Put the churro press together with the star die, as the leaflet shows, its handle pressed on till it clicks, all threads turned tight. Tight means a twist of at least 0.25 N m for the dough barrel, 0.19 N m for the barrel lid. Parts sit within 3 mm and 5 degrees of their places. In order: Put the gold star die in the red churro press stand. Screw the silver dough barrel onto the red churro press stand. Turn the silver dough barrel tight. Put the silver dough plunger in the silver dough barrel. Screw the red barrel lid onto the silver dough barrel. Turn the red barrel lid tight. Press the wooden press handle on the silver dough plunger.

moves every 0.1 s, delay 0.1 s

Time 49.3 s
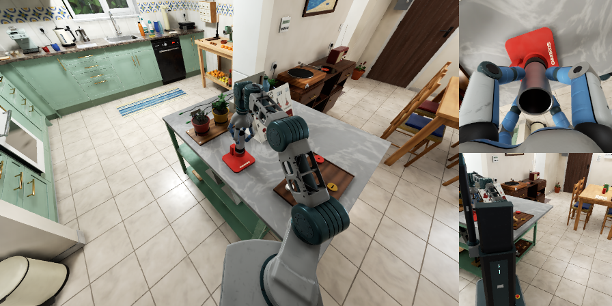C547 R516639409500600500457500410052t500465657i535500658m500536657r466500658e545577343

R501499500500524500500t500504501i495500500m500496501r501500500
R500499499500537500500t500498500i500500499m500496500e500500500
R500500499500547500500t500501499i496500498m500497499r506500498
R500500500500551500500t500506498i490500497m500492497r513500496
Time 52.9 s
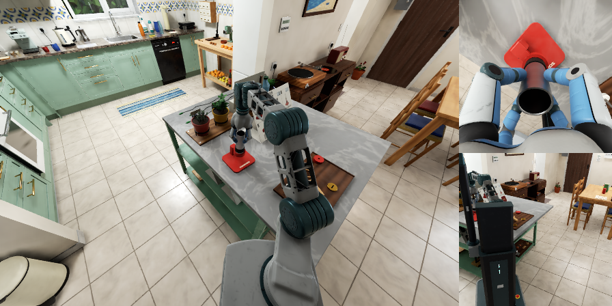C547 R516639409500600500567500426047t500466657i533500658m500532657r467500658e541569342

R501500500500452500500t500494500i507500499m500507500r493500499
R500500500500448500500t500497500i505500499m500505500
R500500500500448500500t500499500i503500500e504506500
R500500500500447500500r499500500
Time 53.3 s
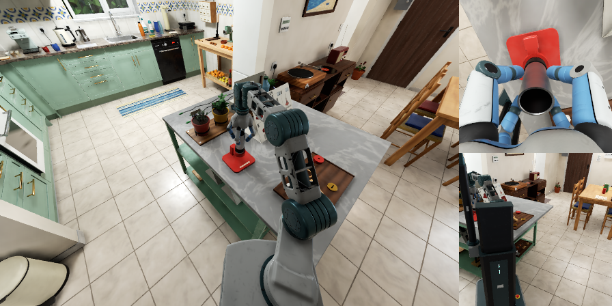C547 R516639409500600500597500476058t500461657i539500657m500538657r461500658e542570342

R501500500500447500500
R500500500500447500500
R500500500500447500500
R500499500500448500500
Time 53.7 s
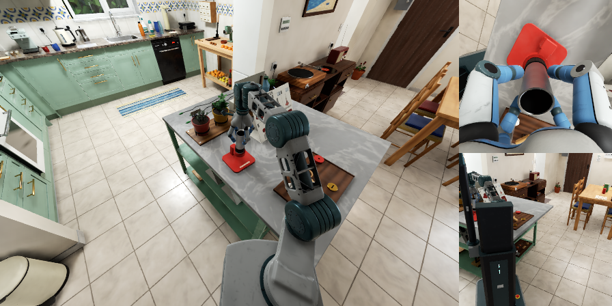C547 R516639409500600500586500551059t500461657i540500658m500539657r460500657e543571342

R500500500499448500500e502506502
R500500500499447500500
R500500500500447500500
R500500500500448500500
